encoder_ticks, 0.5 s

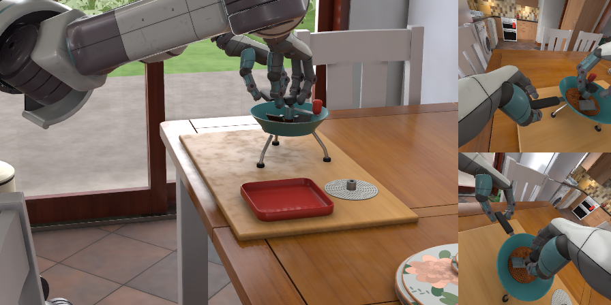R joints -3 117 42 128 73 -55 62, 665 -264 940, 0 1 -100, 99 10 0, 36, tips 21 30 153, 33 86 155, 9 86 154. L joints 102 34 -61 106 73 -58 53, 742 -99 902, -25 -56 -79, -91 41 0, 30, tips 21 -33 153, 30 -83 155, 6 -83 154. Torso joints 278. Camera -465 -1500 1406, 58 74 -34, 79 -61 1
2010,3377,2526,3505,2882,1422,2753,36,21,30,153,33,86,155,9,86,154,3208,2432,1353,3252,2879,1387,2653,30,21,-33,153,30,-83,155,6,-83,154,278

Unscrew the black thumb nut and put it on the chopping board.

1918,3526,2623,3490,2892,1060,3380,36,21,30,153,33,86,154,9,87,154,3208,2431,1353,3251,2878,1388,2654,30,21,-33,153,30,-83,155,6,-83,154,278
